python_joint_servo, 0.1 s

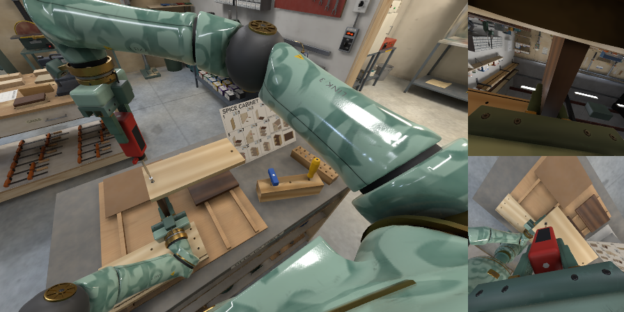R joints 104 1 -89 59 141 -121 39, 508 8 1300, 0 0 -100, 87 -50 0, 42. L joints 50 -4 -126 53 -1 -108 -8, 507 9 985, 99 -1 12, 1 100 -1, 16. Torso joints 513. Base. Head -30 45. Camera 91 -41 1554, 61 -35 -71, -50 -87 0
right.servo_j([1.817, 0.020, -1.551, 1.022, 2.469, -2.112, 0.688])
right.gripper.move(0.042)
left.servo_j([0.866, -0.070, -2.201, 0.930, -0.021, -1.889, -0.145])
left.gripper.move(0.016)
torso.move(0.513)
base.move(0.000, 0.000, 0.000)
head.move(-0.525, 0.786)

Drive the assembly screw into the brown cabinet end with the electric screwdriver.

right.servo_j([1.806, 0.017, -1.559, 1.016, 2.459, -2.101, 0.699])
right.gripper.move(0.032)
left.servo_j([0.868, -0.069, -2.194, 0.933, -0.018, -1.881, -0.132])
left.gripper.move(0.000)
head.move(-0.522, 0.785)
